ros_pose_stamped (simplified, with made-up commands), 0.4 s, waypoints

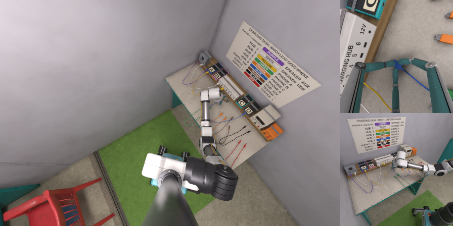R 676 -299 28, 33 -39 -86, -55 66 -51, 12, tips 0 -10 198, 13 5 198, -13 5 198. Base. Camera 31 8 1142, 35 9 -93, 24 -97 0
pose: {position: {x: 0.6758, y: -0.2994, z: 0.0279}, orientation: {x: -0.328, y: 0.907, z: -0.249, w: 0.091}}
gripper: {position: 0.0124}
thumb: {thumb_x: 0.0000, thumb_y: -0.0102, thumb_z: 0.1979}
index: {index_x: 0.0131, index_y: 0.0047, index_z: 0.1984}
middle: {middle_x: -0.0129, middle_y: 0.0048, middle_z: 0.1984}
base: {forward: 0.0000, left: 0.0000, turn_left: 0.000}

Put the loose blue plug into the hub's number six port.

pose: {position: {x: 0.6757, y: -0.2997, z: 0.0365}, orientation: {x: -0.327, y: 0.907, z: -0.250, w: 0.090}}
gripper: {position: 0.0000}
thumb: {thumb_x: 0.0000, thumb_y: -0.0104, thumb_z: 0.1984}
index: {index_x: 0.0089, index_y: 0.0048, index_z: 0.1978}
middle: {middle_x: -0.0086, middle_y: 0.0049, middle_z: 0.1978}
base: {forward: -0.0001, left: 0.0000, turn_left: 0.000}
